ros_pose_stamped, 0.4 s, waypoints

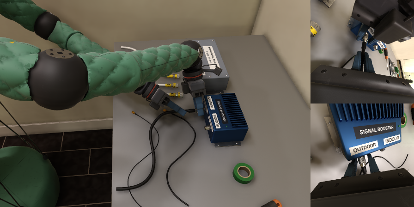R 973 -279 893, 11 -49 -87, -12 -87 48, 31. L 912 -271 891, 73 -52 -45, -11 -73 67, 9. Camera 674 -859 1637, 15 65 -75, 97 -23 0
right_pose: {position: {x: 0.9735, y: -0.2793, z: 0.8929}, orientation: {x: 0.965, y: -0.043, z: 0.067, w: 0.251}}
right_gripper: {position: 0.0312}
left_pose: {position: {x: 0.9116, y: -0.2708, z: 0.8906}, orientation: {x: 0.845, y: 0.099, z: 0.389, w: 0.352}}
left_gripper: {position: 0.0095}

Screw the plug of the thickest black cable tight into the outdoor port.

right_pose: {position: {x: 0.9734, y: -0.2751, z: 0.8938}, orientation: {x: 0.883, y: -0.019, z: 0.044, w: 0.466}}
right_gripper: {position: 0.0092}
left_pose: {position: {x: 0.9125, y: -0.2699, z: 0.8906}, orientation: {x: 0.845, y: 0.100, z: 0.391, w: 0.350}}
left_gripper: {position: 0.0070}
